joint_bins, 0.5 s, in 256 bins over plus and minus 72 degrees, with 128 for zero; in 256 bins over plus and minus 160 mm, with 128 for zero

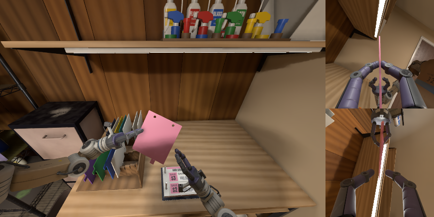R joints 6 20 -50 85 20 58 -19, 372 -72 1115, 45 57 69, -87 13 47, 24, tips 0 -21 146, 0 20 147. L joints 62 37 -103 78 50 50 -146, 435 76 1190, 6 -92 38, -85 15 50, 0, tips 0 8 145, 0 -6 146. Torso joints 612. Base. Head -2 32. Camera 105 -2 1503, 85 -3 -53, -3 -100 0

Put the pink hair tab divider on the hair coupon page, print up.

131 129 127 134 126 119 128 28 128 132 128 128 123 128 128 128 128 128 128 128 128 0 128 128 128 128 128 128 128 128 128 128 128 128
